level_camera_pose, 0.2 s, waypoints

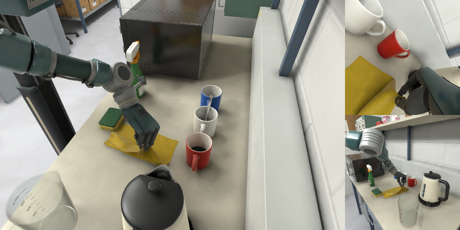R -90 542 434, -14 95 -29, 87 -2 -50, 0, tips 16 36 124, 17 51 125, 6 45 63, -10 42 56, -22 42 51. Camera 621, -1 69 73, 100 1 0
R477635358486595471587498450000t500500500i500500500m500500500r500500500l500500500

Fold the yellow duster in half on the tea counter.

R481635364475586455587499450000t501517494i503484493m500500501r500501500l501500500
